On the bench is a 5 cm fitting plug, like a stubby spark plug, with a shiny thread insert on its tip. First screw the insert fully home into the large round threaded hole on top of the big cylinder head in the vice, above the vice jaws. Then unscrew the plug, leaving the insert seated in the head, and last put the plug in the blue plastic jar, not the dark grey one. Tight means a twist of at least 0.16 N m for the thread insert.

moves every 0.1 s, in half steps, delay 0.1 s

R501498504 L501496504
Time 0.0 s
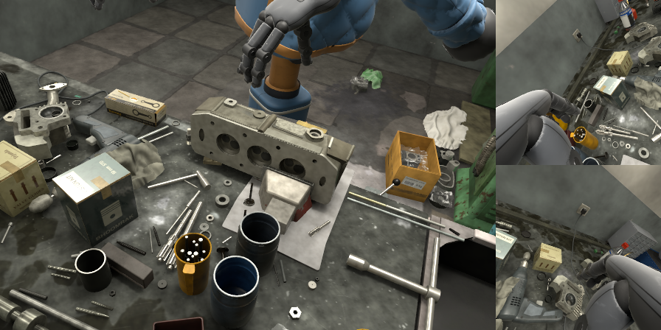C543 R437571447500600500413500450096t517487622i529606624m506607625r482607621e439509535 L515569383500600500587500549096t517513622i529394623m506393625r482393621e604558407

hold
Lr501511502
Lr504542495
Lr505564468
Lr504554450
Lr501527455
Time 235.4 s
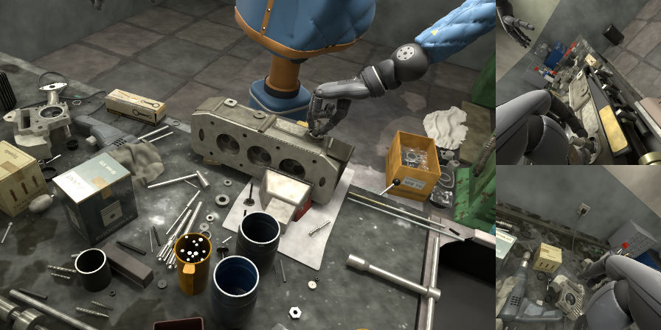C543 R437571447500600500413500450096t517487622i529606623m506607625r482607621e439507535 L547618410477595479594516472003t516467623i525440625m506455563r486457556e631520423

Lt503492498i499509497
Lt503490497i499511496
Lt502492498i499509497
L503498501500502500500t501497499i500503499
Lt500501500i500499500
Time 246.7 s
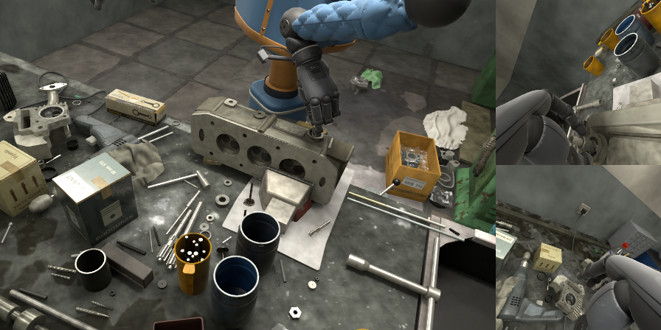C543 R437571447500600500413500450096t517487622i529606623m506607625r482607621e440507535 L547617411530595492475516596011t516473623i525434625m506456575r487460567e573539391

Lt500496500i499507499
hold
L501498504
Lt500497500i500499500
L501498504t500497500i500499500
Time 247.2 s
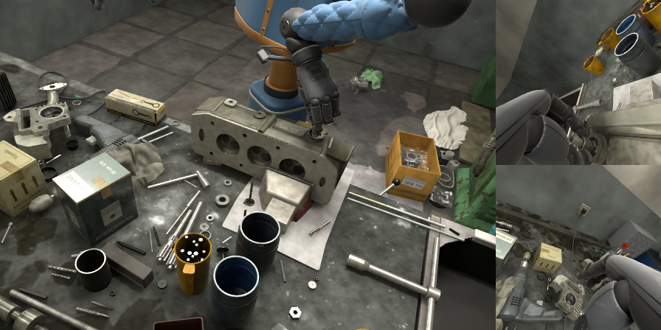C543 R437571447500600500413500450096t517487622i529606623m506607625r482607621e440507535 L547617411530595492475516595005t516469623i525439625m506456575r487460567e573539392

Lt500497500
Lt501501500i500501500
Lt501495499i499508498m500500499r500500499
Lt502488496i499515495m500500497r500500497
Lt502485495i499516494
Lm500500497r500500497
Lt502489497i499512496m500500497r500500497
Lt502494499i500508498m500500497r500500497
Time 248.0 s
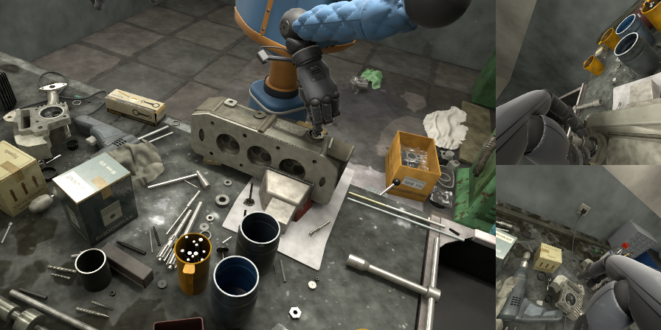C543 R437571447500600500413500450096t517487622i529606623m506607625r482607621e440507535 L547617411530595492475516595002t516466623i525440625m506456571r487460563e573539392

Lm500500497r500500497
L501496504500498500500m500500497r500500497
L501498504500494500500m500500497
L501498502500486500500m500500497r500499497
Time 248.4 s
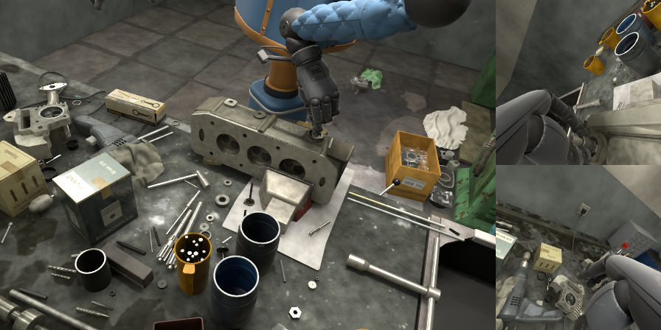C543 R437571447500600500413500450096t517487622i529606623m506607625r482607621e440507535 L547617411530595492474516595003t516467623i525439625m506456568r487460560e573539392

L501498502500474500500
L501498502500458500500t502493498m500500497
L501498502500444500500
L501498502500430500500m500499498r500499499
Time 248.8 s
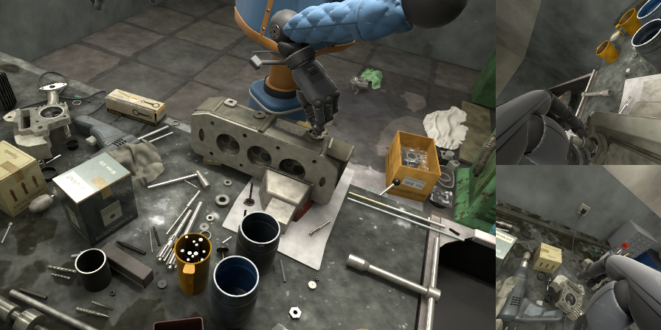C543 R437571447500600500413500450096t517487622i529606623m506607625r482607621e440507535 L547617411531595500450516585003t516467623i525440625m506456564r487459557e572539391

L500498500500416500500
L500496500500408500500t503492498i499509497r500499499
L501496502502406499500t503491497i499510496r500499500e515488499
L501498502502406499500t503490497i499511496
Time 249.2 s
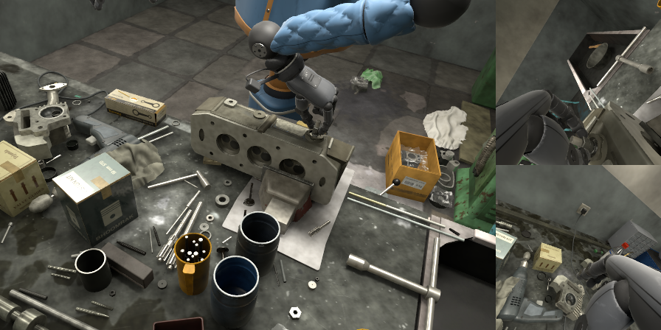C543 R437571447500600500413500450096t517487622i529606623m506607625r482607621e440507535 L546617411525595519409516537003t516467623i525440625m506455563r486458556e573539391

L501498502500408500500
L503496501500408500500t503489497i499513496
L503496501501408502500t504487496i499515495
L503496501501408502500t504486495i499515494
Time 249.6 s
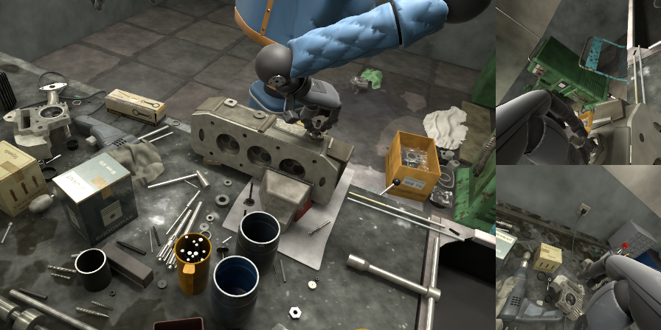C543 R437571447500600500413500450096t517487622i529606623m506607625r482607621e439507535 L546617410506595531407517467002t516466623i525439625m506455563r486457557e580536392

L503496503500408500500t504486496
L503496503500406500500
L503496503501406502500
L503496503501408502500
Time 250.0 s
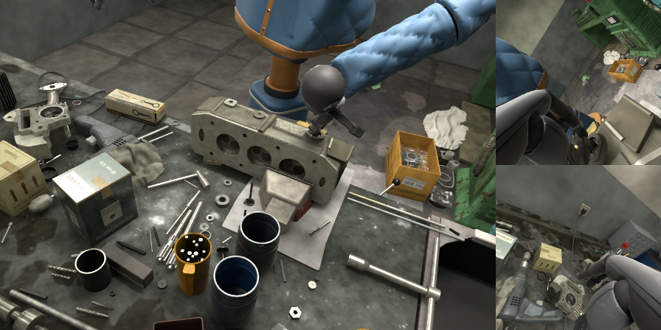C543 R437571447500600500413500450096t517487622i529606623m506607625r482607621e439507535 L546617410484595527453517414002t516466623i525440625m506455563r486457557e595533396

L503496503501408502500t504489497i499512496
Re501502497 L501496504500408500500t504491497i499510496e573472541
L501498504498408501500t503493498i499508498
L501498504499406503500t503493498
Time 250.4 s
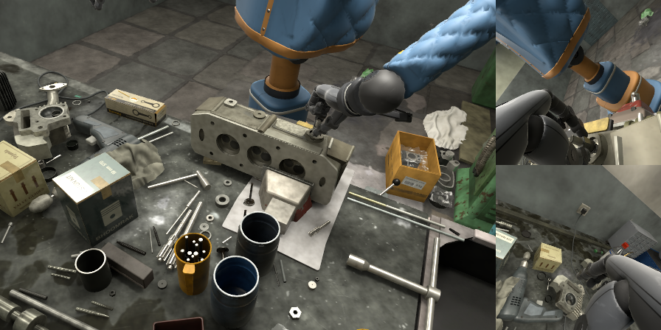C543 R437571447500600500413500450096t517487622i529606623m506607625r482607621e439507535 L546617410471595510521517404003t516466623i525440625m506455563r486457557e611526403

L502496506499406503500t503491498i499510497
L501498504498408501500t502493498i499508497
L501498504500408500500t503492498e553494558
L501498504500420500500
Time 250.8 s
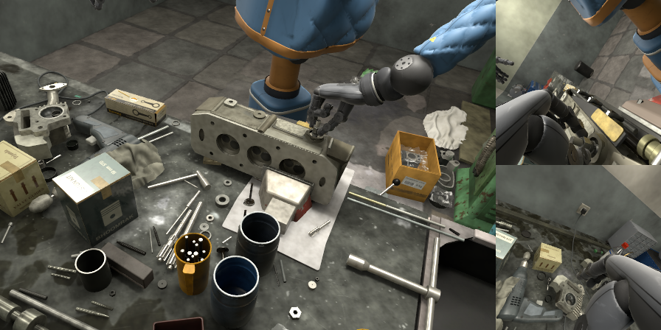C543 R437571447500600500413500450096t517487622i529606623m506607625r482607621e439507535 L546617410472595488580516442003t516467623i525440625m506455563r486457557e624519415

L501498504498446501500
L501498502498472501500
hold
L503498501500498500500
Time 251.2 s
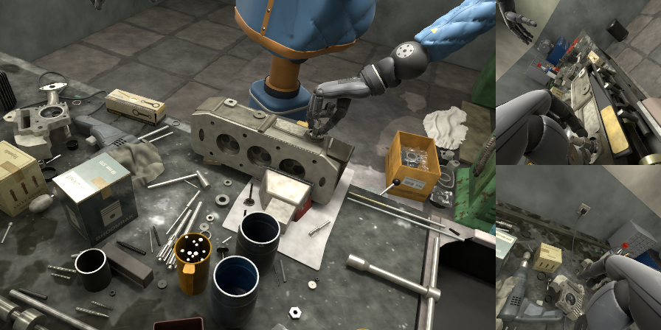C543 R437571447500600500413500450096t517487622i529606623m506607625r482607621e440507535 L547617410478595478595516473003t516467623i525440625m506455563r486457557e632520424

Lt503491497i499508497
Lt503490497i499511497
Lt502495499i500506499
Lt500501500i500501500
L500498500498504501500t500502500i500499499
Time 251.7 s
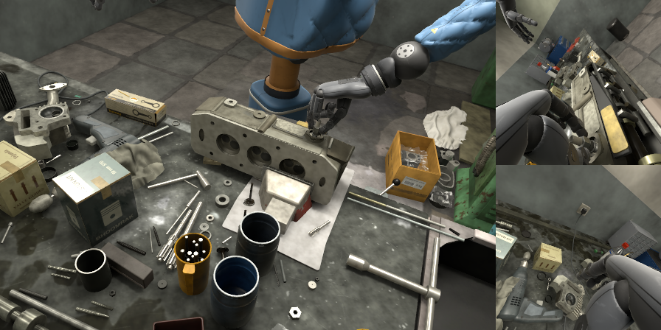C543 R437571447500600500413500450096t517487622i529606623m506607625r482607621e440507535 L547617410478595478595516474003t516466623i525439625m506455563r486457557e632520424

L500498500498508501500t500502500i500498499
L501498502500514500500t500502500
L501496502500522500500t500503500i500498500
L501496502500546500500i500498500
